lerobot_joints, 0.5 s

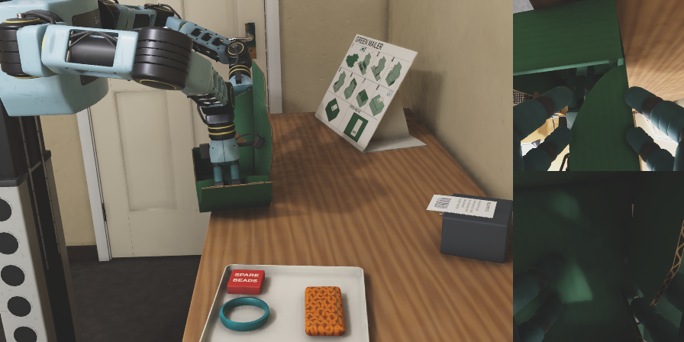R joints 89 23 -116 105 -103 68 -9, 408 -62 21, 7 -6 -100, 8 -100 6, 54, tips 19 -35 131, 19 35 131, -19 35 131, -19 -38 131. L joints 69 74 -89 109 -47 48 6, 430 163 133, 6 -80 -59, 100 1 9, 39, tips 19 27 131, 19 -28 131, -19 -30 131, -19 32 131. Torso joints 722. Base. Camera 530 -1318 534, -4 94 -34, 100 3 -5
{"right_j1.pos": 88.9, "right_j2.pos": 23.1, "right_j3.pos": -115.6, "right_j4.pos": 104.6, "right_j5.pos": -102.7, "right_j6.pos": 67.9, "right_j7.pos": -9.1, "right_grip.pos": 48, "right_thumb_x.pos": 18.8, "right_thumb_y.pos": -34.7, "right_thumb_z.pos": 131.1, "right_index_x.pos": 18.6, "right_index_y.pos": 35.1, "right_index_z.pos": 130.9, "right_middle_x.pos": -18.6, "right_middle_y.pos": 34.6, "right_middle_z.pos": 131.3, "right_ring_x.pos": -18.6, "right_ring_y.pos": -38.5, "right_ring_z.pos": 131.1, "left_j1.pos": 69.2, "left_j2.pos": 74.0, "left_j3.pos": -89.0, "left_j4.pos": 109.3, "left_j5.pos": -47.0, "left_j6.pos": 47.9, "left_j7.pos": 5.6, "left_grip.pos": 35, "left_thumb_x.pos": 18.9, "left_thumb_y.pos": 27.5, "left_thumb_z.pos": 130.6, "left_index_x.pos": 18.6, "left_index_y.pos": -27.9, "left_index_z.pos": 130.7, "left_middle_x.pos": -18.6, "left_middle_y.pos": -30.0, "left_middle_z.pos": 131.0, "left_ring_x.pos": -18.6, "left_ring_y.pos": 31.7, "left_ring_z.pos": 131.4, "t1.pos": 721.7, "forward.pos": 0.0, "left.pos": 0.0, "turn_left.pos": 0.0}

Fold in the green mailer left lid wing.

{"right_j1.pos": 92.9, "right_j2.pos": 28.1, "right_j3.pos": -116.0, "right_j4.pos": 111.0, "right_j5.pos": -104.1, "right_j6.pos": 70.0, "right_j7.pos": -8.0, "right_grip.pos": 48, "right_thumb_x.pos": 18.8, "right_thumb_y.pos": -34.9, "right_thumb_z.pos": 131.1, "right_index_x.pos": 18.6, "right_index_y.pos": 34.9, "right_index_z.pos": 130.9, "right_middle_x.pos": -18.6, "right_middle_y.pos": 34.2, "right_middle_z.pos": 131.2, "right_ring_x.pos": -18.6, "right_ring_y.pos": -35.5, "right_ring_z.pos": 132.2, "left_j1.pos": 77.0, "left_j2.pos": 80.2, "left_j3.pos": -91.5, "left_j4.pos": 134.7, "left_j5.pos": -89.6, "left_j6.pos": 56.7, "left_j7.pos": 30.6, "left_grip.pos": 35, "left_thumb_x.pos": 18.9, "left_thumb_y.pos": 27.5, "left_thumb_z.pos": 130.5, "left_index_x.pos": 18.6, "left_index_y.pos": -28.1, "left_index_z.pos": 130.6, "left_middle_x.pos": -18.6, "left_middle_y.pos": -28.8, "left_middle_z.pos": 131.2, "left_ring_x.pos": -18.6, "left_ring_y.pos": 27.9, "left_ring_z.pos": 130.8, "t1.pos": 721.4, "forward.pos": -0.1, "left.pos": 0.0, "turn_left.pos": 0.0}
